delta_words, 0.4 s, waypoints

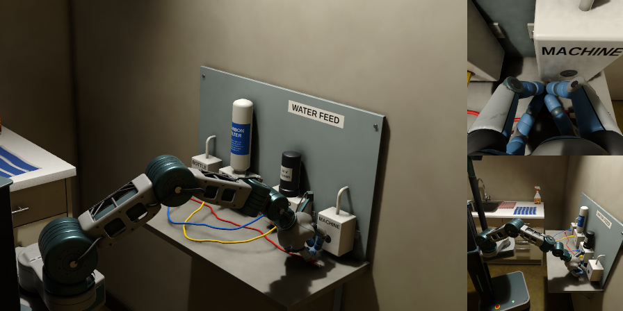R 249 819 1521, 51 72 48, 12 49 -86, 8, tips 0 -16 157, 16 0 157, 0 11 155, -16 0 157. Base. Camera 1698, 1 34 94, 100 -4 0

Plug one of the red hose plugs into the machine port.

R left 2 down 5 tipaway 0 open 9t500499500i501500501m500508504r499500501 B500500500
